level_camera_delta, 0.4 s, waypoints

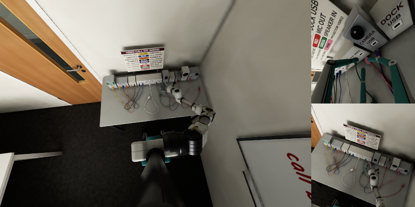R 75 1143 690, -50 53 68, 31 85 -43, 33, tips 0 -23 200, 20 11 199, -20 12 200. Base. Camera 1203, 0 93 36, 100 0 0

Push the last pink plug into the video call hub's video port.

R480541526500500500501i500500500m500500500 B500500500
